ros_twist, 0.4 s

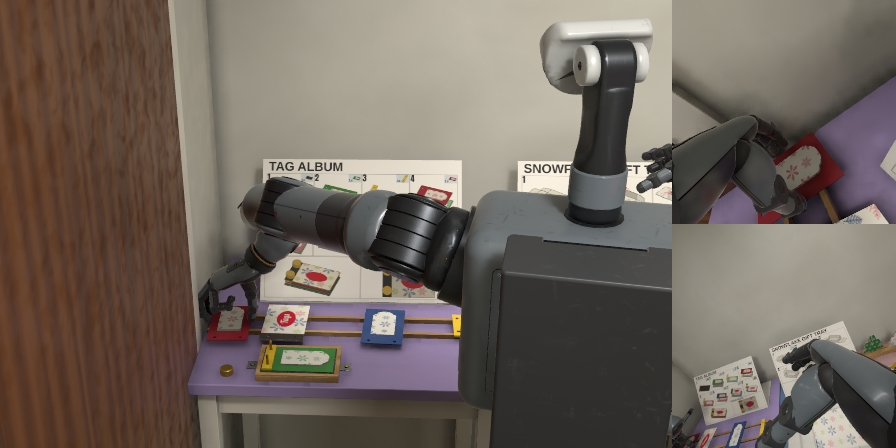R 489 -93 1213, 12 85 -50, 99 -15 -1, 96, tips 17 -13 122, 29 106 123, 6 107 125, -18 107 121. L 531 660 830, -1 6 -100, 23 -97 -6, 70, tips 17 -3 124, 27 -89 124, 6 -90 124, -13 -40 66. Base. Camera -1015 39 1787, 88 23 -42, 25 -97 -1

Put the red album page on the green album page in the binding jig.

right_twist: {linear: {x: 0.001, y: 0.005, z: -0.001}, angular: {x: 0.00, y: 0.00, z: 0.00}}
right_gripper: {position: 0.096}
right_thumb: {thumb_x: 0.000, thumb_y: 0.000, thumb_z: 0.000}
right_index: {index_x: 0.000, index_y: 0.000, index_z: 0.000}
right_middle: {middle_x: 0.000, middle_y: 0.000, middle_z: 0.000}
right_ring: {ring_x: 0.000, ring_y: 0.000, ring_z: 0.000}
left_twist: {linear: {x: 0.003, y: -0.016, z: -0.002}, angular: {x: -0.01, y: -0.01, z: 0.00}}
left_gripper: {position: 0.070}
left_thumb: {thumb_x: 0.000, thumb_y: 0.000, thumb_z: 0.000}
left_index: {index_x: 0.000, index_y: 0.000, index_z: 0.000}
left_middle: {middle_x: 0.000, middle_y: 0.000, middle_z: 0.000}
left_ring: {ring_x: 0.000, ring_y: 0.000, ring_z: 0.000}
cmd_vel: {linear: {x: 0.000, y: 0.000}, angular: {z: -0.002}}
